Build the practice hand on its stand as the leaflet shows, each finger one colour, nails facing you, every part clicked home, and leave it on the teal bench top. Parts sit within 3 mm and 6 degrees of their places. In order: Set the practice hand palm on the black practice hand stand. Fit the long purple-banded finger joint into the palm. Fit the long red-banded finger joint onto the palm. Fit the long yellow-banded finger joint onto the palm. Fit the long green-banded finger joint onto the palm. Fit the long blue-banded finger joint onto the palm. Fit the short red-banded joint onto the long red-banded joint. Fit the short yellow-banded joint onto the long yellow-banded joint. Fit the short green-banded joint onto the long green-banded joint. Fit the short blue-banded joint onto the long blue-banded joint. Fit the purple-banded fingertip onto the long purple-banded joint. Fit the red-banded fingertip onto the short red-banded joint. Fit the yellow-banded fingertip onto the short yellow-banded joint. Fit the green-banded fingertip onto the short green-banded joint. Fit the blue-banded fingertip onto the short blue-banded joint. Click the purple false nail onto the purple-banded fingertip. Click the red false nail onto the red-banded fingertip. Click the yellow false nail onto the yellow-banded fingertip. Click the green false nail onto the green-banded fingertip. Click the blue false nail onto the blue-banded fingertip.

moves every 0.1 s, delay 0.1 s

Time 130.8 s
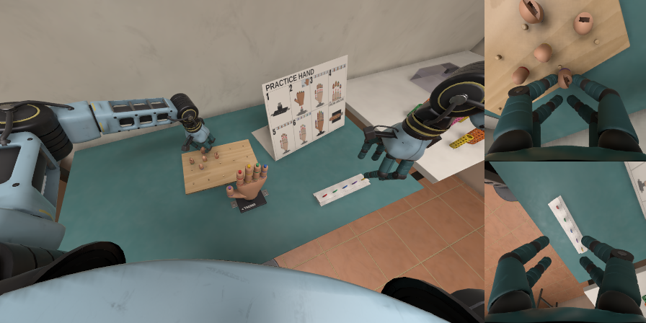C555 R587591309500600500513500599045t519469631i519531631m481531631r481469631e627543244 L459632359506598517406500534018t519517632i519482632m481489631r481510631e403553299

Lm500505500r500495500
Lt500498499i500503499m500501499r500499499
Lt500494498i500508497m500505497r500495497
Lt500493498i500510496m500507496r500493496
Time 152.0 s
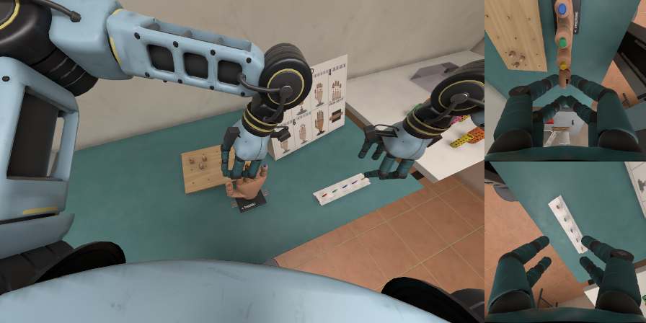C555 R587591310500600500513500599045t519469631i519531631m481531631r481469631e627543245 L494581300465593490534502406011t518513630i519485630m481497629r481507630e437520305

Lt500476487i500536476m500532475r500468476
hold
L499501500t501477488
L499498500
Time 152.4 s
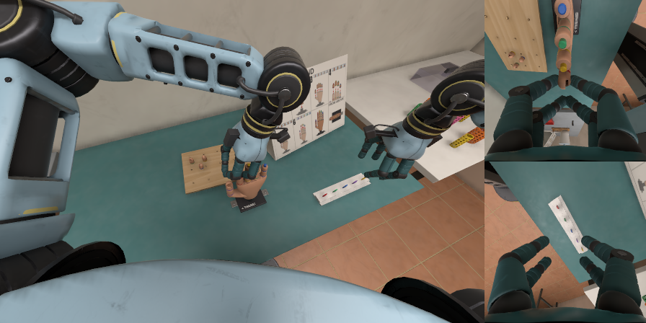C555 R587591310500600500513500599045t519469631i519531631m481531631r481469631e627543245 L494582300465593490534503406010t518512629i519485630m481497629r481507629e437521305

L499497499
hold
L499499499
hold
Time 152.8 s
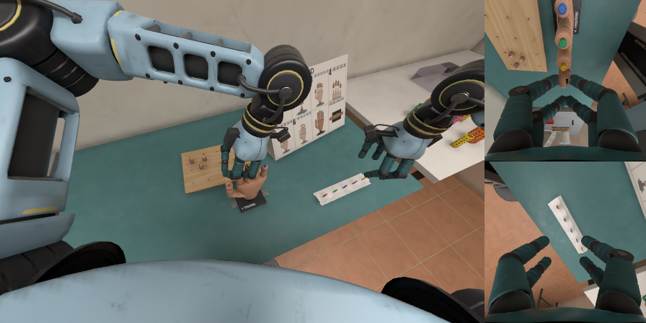C555 R587591310500600500513500599045t519469631i519531631m481531631r481469631e627542244 L494581299465593489534502406010t519512630i519485630m481497629r481507629e437521305

Lt500482491i500530483m500526482r500474483
Lt500487494i500522489m500519488r500481489
Lt500495498i500508497m500507497r500493497
Lt500501500i500499500m500499500r500501500
Lt500503500i500497500m500497500r500503500
Lt500504500i500496500m500495500r500504500
Lt500512500i500489500m500483500r500513500
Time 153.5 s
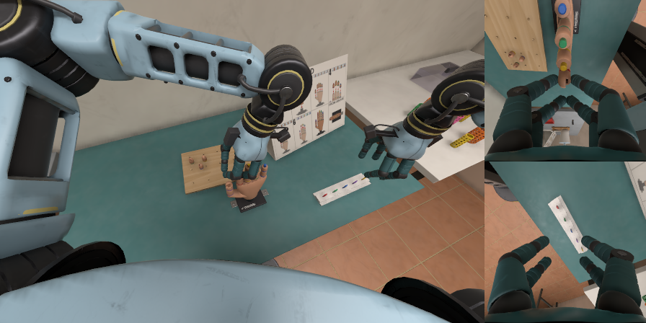C555 R587591310500600500513500599045t519469631i519531631m481531631r481469631e627542244 L494581300465593489534502406016t519515630i519482630m481494630r481510630e437521305

Lt500510501m500483501r500513501
Lt500506501i500496501m500486501r500511501
Lr500506501
hold
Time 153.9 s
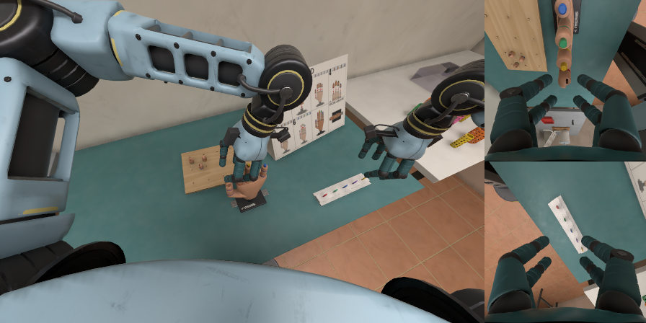C555 R587591310500600500513500599045t519469631i519531631m481531631r481469631e627542244 L494581300465593489534502406034t519525631i519474631m481478631r481522631e437521305

Lr500502500
Lm500499500
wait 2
L499488499500501500500e500493497
L497477501500503500500e498487494
L490470510500508500500e492480489
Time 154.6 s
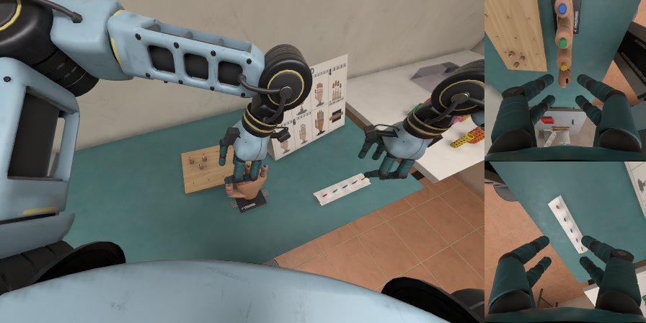C555 R587591310500600500513500599045t519469631i519531631m481531631r481469631e627542244 L494580299465593489534502406033t519525631i519475631m481476631r481524631e437520305

L481473520499513499500e485477485
L471487534499521499500e476485488
L463504543499526498500e470500495
L460525548499532498500e466516502
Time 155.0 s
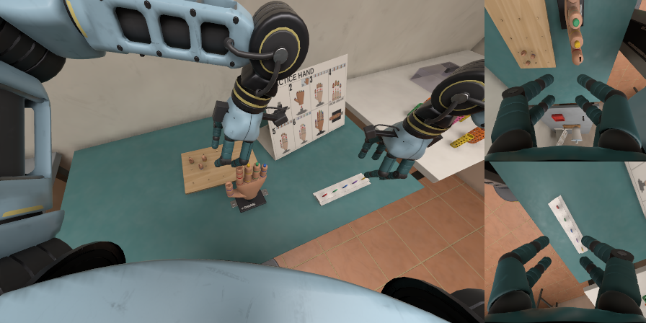C555 R587591310500600500513500599045t519469631i519531631m481531631r481469631e626542245 L489571306465593494520501402033t519525631i519475631m481476631r481524631e432513300

L460540548499536498500e465524504
L464549545500539498500
L466553542500539498500
L468556541500539498500
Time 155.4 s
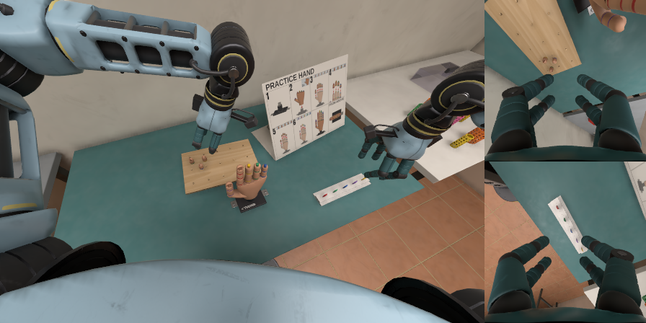C555 R587591310500600500513500599045t519469631i519531631m481531631r481469631e627543244 L475583323467594506478499402033t519525631i519476631m481476631r481524631e420520301

L468557541500539498500
L470558539500537498500
L472557535501533499500
L478552527501526499500
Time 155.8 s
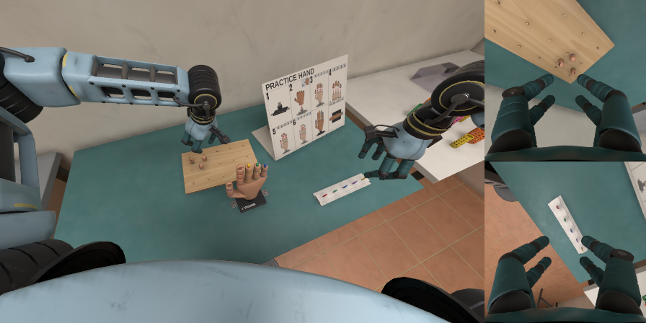C555 R587591310500600500513500599045t519469631i519531631m481531631r481469631e627543244 L464603339476595518437499423033t519525631i519476631m481476631r481525631e409531300

L484546520501520499500
L491537511501512499500
L495528504
L498516500
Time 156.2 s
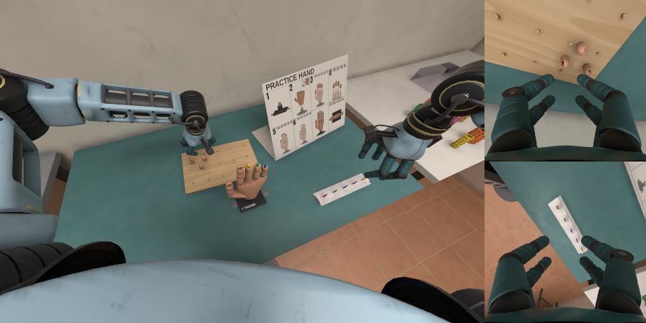C555 R587591309500600500513500599045t519469631i519531631m481531631r481469631e627543244 L458620347482595524418499442033t519525631i519476631m481476631r481525631e405539300

L500507499
hold
L500500499500500500500
hold
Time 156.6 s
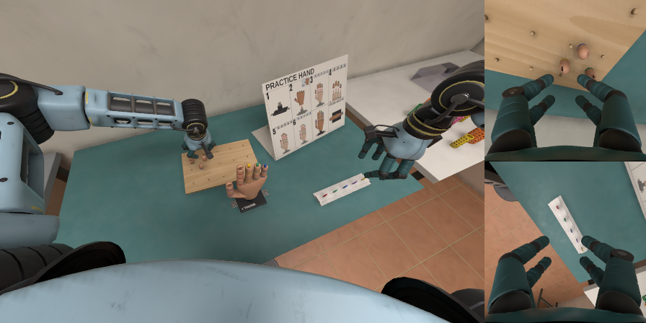C555 R587591309500600500513500599045t519469631i519531631m481531631r481469631e627543244 L458624347483595525418500443033t519525631i519476631m481476631r481525631e405541300

L499501499
L500506499
L500512499
L500514499
L499513499
